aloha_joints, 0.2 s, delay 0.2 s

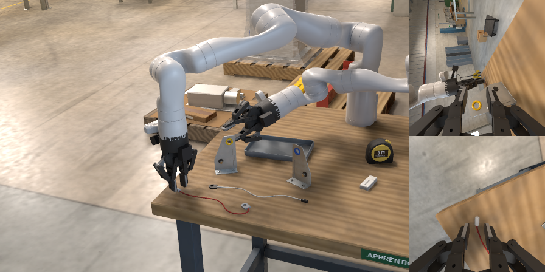R joints 9 73 29 32 -28 79 -73, 766 -295 37, 0 0 -100, -98 -19 0, 28. L joints 89 95 76 33 0 51 3, 546 -360 94, 97 -6 -25, -25 12 -96, 35. Camera 1287 837 758, -43 -79 -43, -86 50 -7
[1.552, 1.657, 1.326, 0.579, -0.009, 0.897, 0.048, 0.41, 0.162, 1.266, 0.499, 0.563, -0.488, 1.374, -1.282, 0.33]

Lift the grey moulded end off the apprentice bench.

[1.553, 1.657, 1.326, 0.579, -0.008, 0.897, 0.048, 0.41, 0.173, 1.275, 0.502, 0.575, -0.494, 1.354, -1.320, 0.32]
